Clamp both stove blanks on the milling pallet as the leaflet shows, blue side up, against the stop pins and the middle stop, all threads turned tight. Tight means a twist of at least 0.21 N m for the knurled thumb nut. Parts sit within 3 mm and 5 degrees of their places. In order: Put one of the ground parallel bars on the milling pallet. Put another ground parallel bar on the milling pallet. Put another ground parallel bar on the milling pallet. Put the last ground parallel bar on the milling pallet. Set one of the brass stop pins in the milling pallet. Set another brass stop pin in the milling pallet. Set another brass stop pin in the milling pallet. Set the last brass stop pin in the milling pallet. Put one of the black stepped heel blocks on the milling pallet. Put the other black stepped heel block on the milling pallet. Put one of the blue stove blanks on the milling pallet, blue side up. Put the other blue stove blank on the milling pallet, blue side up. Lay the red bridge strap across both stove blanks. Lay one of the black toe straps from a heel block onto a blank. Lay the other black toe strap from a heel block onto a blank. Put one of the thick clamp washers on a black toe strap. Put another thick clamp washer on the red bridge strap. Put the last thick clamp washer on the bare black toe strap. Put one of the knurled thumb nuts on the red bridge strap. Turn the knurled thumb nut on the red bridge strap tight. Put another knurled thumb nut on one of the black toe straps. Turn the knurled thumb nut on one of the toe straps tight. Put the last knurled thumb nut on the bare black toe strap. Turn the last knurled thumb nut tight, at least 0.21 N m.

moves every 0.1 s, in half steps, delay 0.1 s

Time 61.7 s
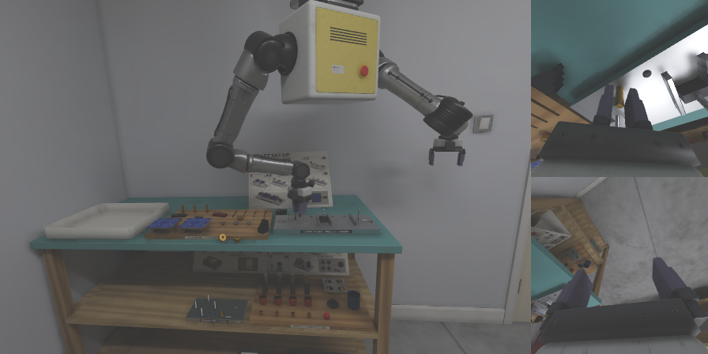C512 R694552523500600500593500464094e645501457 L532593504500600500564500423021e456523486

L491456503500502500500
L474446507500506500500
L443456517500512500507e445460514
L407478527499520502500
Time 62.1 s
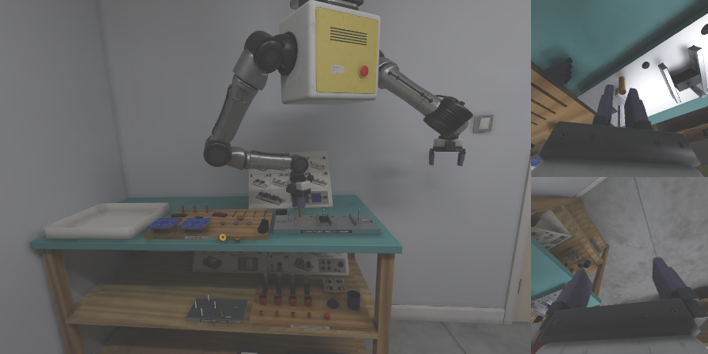C512 R695552523500600500593500464094e645501458 L530585505501600500563500422021e452521487

L381496533499524502500
L372502532500526500500
L371502534500528500500
L373502535500528500500
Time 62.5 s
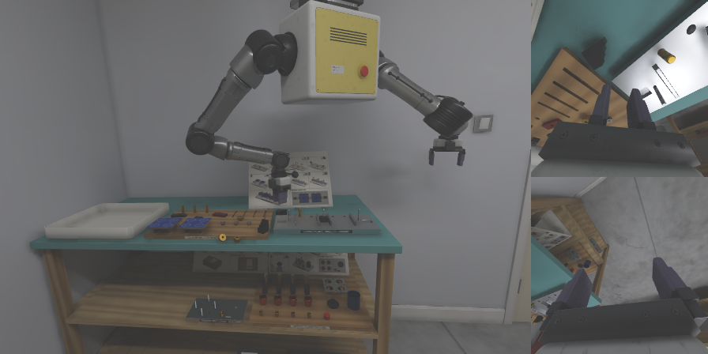C512 R694552523500600500593500464094e645501457 L508583511500600500550500413028e435508487

L375500536500526500500e438422492
L374500533500526500500
L373500535500526500500
L371502534500526500500
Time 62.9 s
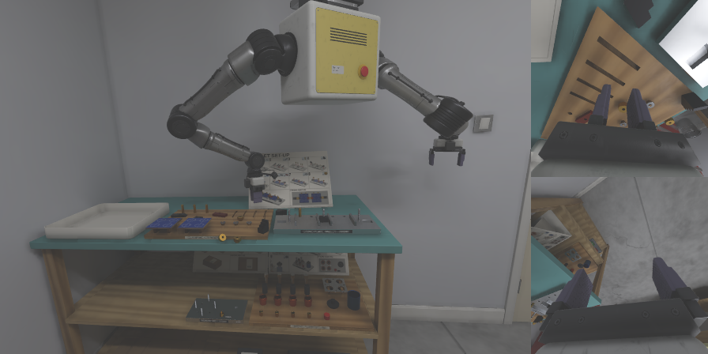C512 R694552523500600500593500464094e645501457 L482583518500600500532500405028e422492485

L374502533500526500500
L373500535499528502500
L374500533499528502500
L373502535500528500500
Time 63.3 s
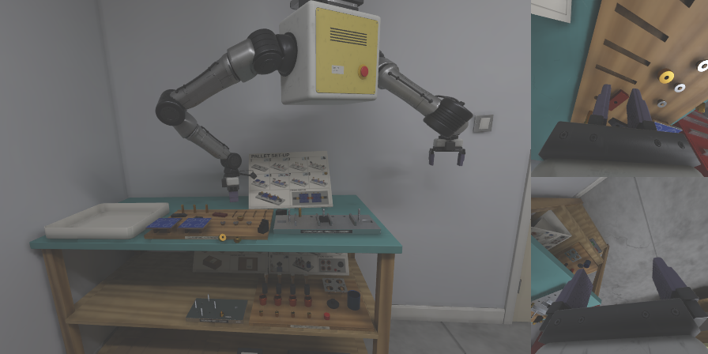C512 R694552523500600500593500464094e645501457 L456583525500600500514500401028e416480483

L380502532500526500500e491466513
L389502532500524500500
L417508524500518500500
L452522511500510500500
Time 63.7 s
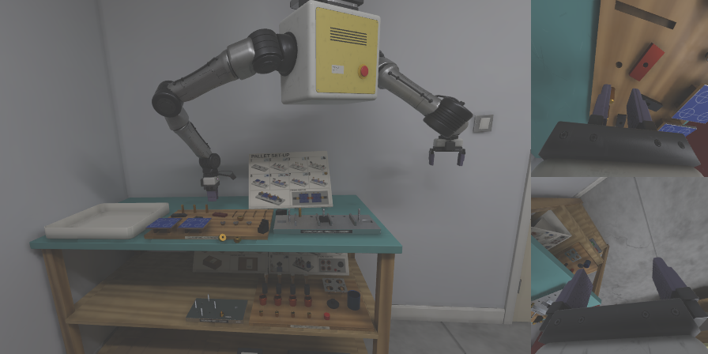C512 R694552523500600500593500464094e645501457 L431583533500600500495500400028e414473485

L482526505
hold
hold
hold
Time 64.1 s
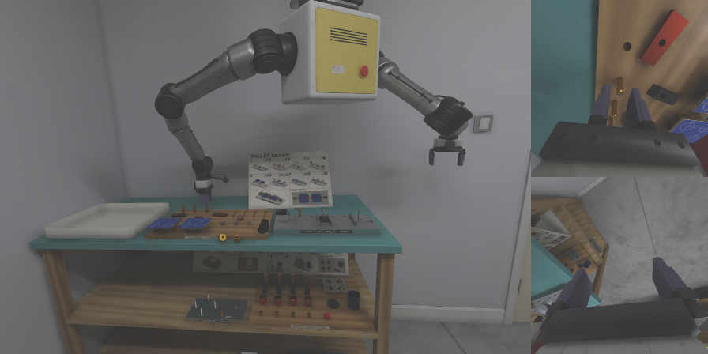C512 R694552523500600500593500464094e645501457 L425587534501600500491500400028e415475487

hold
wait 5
L498514499499502502500
L498526499
L501534498
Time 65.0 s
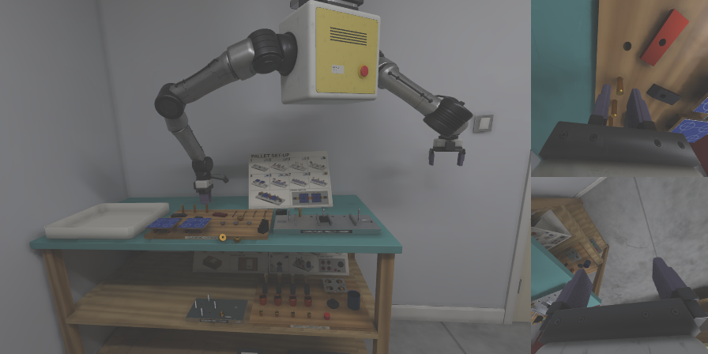C512 R694552523500600500593500464094e645501457 L425588534500600500491500400028e415476487

L503530499502500501472
L500520500
L500510500
hold
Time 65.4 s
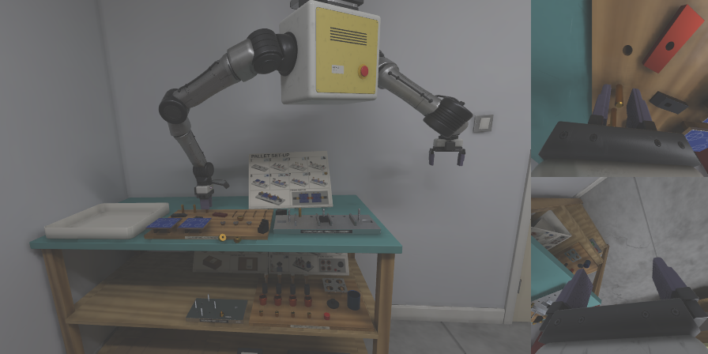C512 R694552523500600500593500464094e645501457 L425594534499600500490500400028e417480489

hold
hold
hold
hold
